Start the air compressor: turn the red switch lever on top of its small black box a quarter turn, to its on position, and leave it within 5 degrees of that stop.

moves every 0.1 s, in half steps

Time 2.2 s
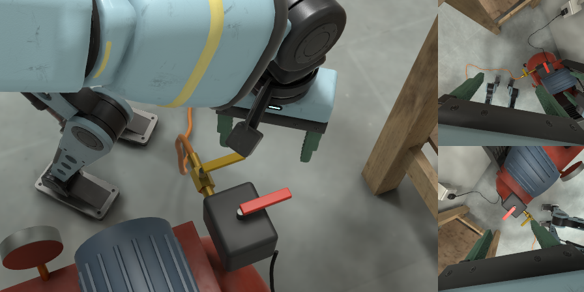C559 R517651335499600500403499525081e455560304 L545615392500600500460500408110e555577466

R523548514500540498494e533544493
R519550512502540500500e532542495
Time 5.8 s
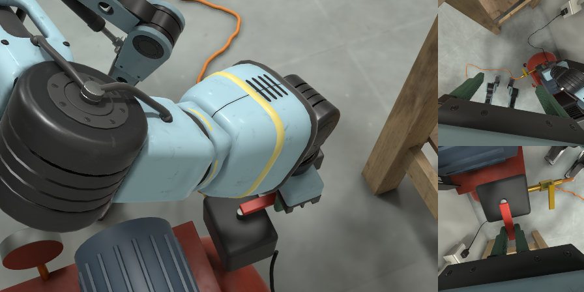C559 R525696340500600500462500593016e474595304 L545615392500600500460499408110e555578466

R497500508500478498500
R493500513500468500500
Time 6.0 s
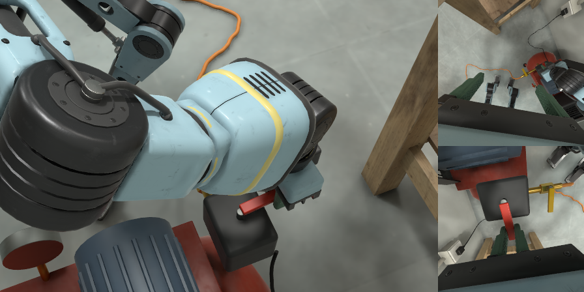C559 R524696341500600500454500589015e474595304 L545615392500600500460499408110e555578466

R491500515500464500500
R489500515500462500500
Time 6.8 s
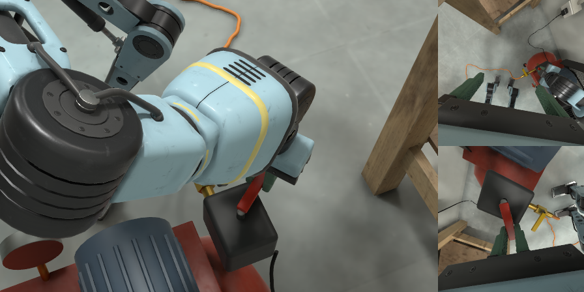C559 R518695347500600500412500548016e473596303 L545615392500600500460499408110e555578466

R483500508500462500500e498498500
R482500506500462500500
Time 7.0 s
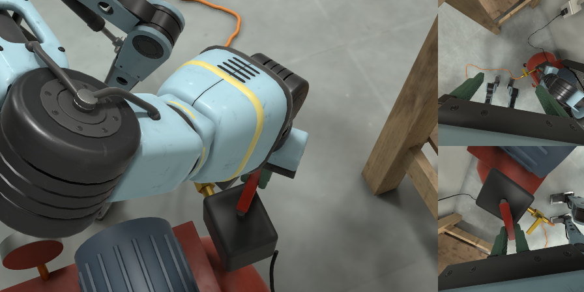C559 R516695348500600500406500534016e473596303 L545615392500600499460499408110e555577466

R482500506500462500500
R482500504500462500500
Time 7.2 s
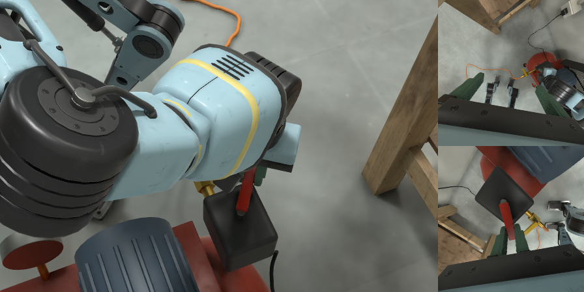C559 R515695349500600500402500520016e473595303 L545615392500600500460499408110e555577466

R480500502500462500500
R480500500500460500500
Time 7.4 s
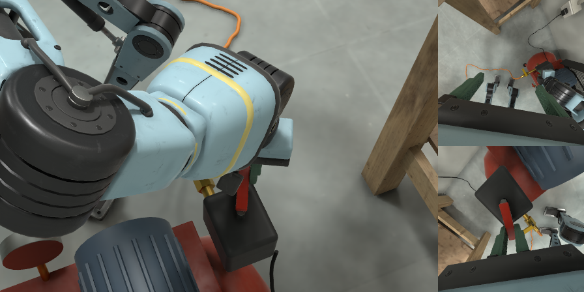C559 R512695349500600500400500505016e472595303 L545615392500600500460499408110e555577466

R482500500500462500500
R482500498500462500500
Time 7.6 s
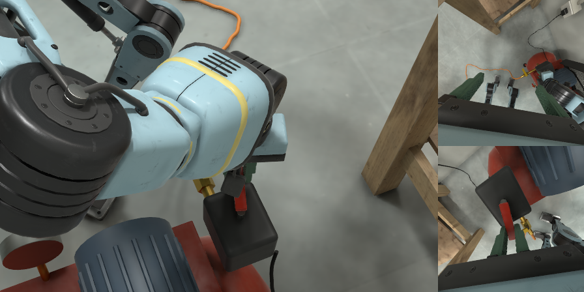C559 R510695349500600500400500491016e471594302 L545615392500600500460499408110e555577466

R482500496500462498500
R483500496500466498500e489500495
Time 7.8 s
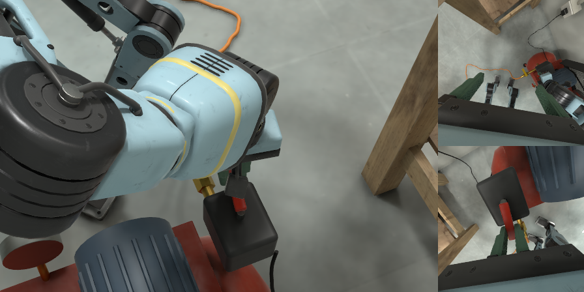C559 R508695349500600500403500476016e470593302 L545615392500600499460499408110e555577466

R487500495500472500500e489498493
R490500497500478500500e494500497
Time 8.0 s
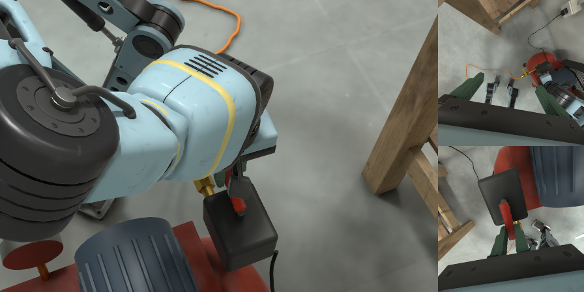C559 R507695348500600500406500467016e469593301 L545615392500600500460499408110e555577466

R494500497500484500500
hold
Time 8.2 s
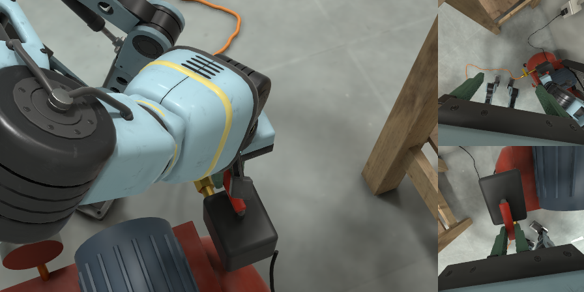C559 R506695348500600500407500463015e469593301 L545615392500600499460499408110e555577466

hold
hold
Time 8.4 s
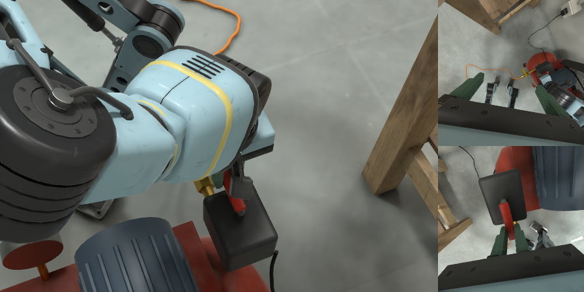C559 R506695348500600500407500463015e469593301 L545615392500600499460499408110e555577466

R500500498500498500525
R500500500
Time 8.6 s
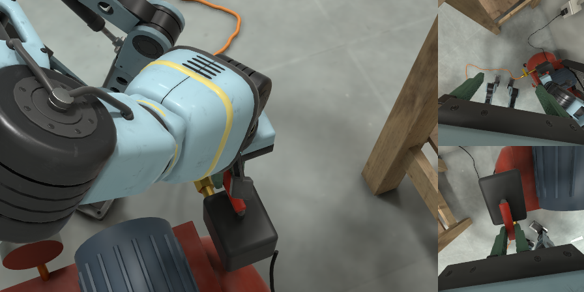C559 R506695348500600500407500463023e469593301 L545615392500600499460499408110e555577466

hold
hold
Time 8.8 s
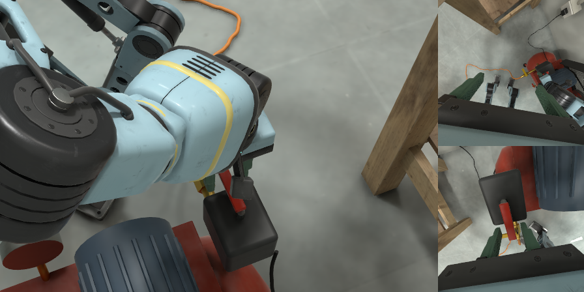C559 R506695348500600500407500462040e469593301 L545615392500600500460500408110e555577466

R500498500500500498520
R500488500
